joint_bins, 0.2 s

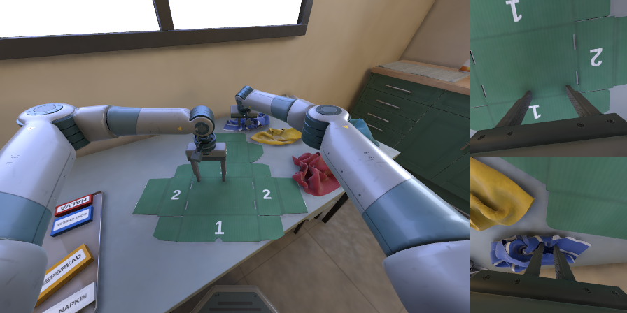R joints 88 4 -96 46 -112 60 -131, 920 -41 30, 55 1 -83, -1 100 0, 26. L joints 91 30 -95 112 -91 86 -97, 540 97 15, 0 0 -100, -1 100 0, 89. Torso joints 579. Base. Head 0 43. Camera 138 1 510, 73 0 -68, 0 -100 0

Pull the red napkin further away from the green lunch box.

141 142 131 160 137 152 144 51 128 128 128 128 128 128 128 179 128 128 128 128 128 128
